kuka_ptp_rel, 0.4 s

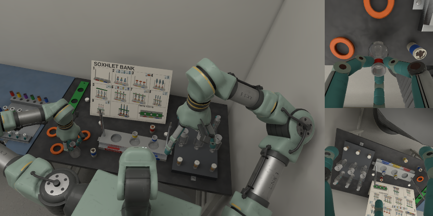R joints 117 18 -63 111 -107 142 140, 310 -51 431, 0 0 -100, 0 100 0, 142, tips 0 -82 147, 71 41 147, -71 41 147. L joints 92 86 -106 125 -126 94 -39, 325 429 83, 0 0 -100, 64 -77 0, 19, tips 0 17 146, 15 -9 146, -16 -8 146. Torso joints 341. Base. Camera -122 -49 1008, 66 14 -74, 31 -95 10

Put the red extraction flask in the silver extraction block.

L: PTP_REL {A1 1.36, A2 0.26, A3 1.23, A4 0.76, A5 0.29, A6 2.80, A7 -0.96}
L: GRIP(4.3)
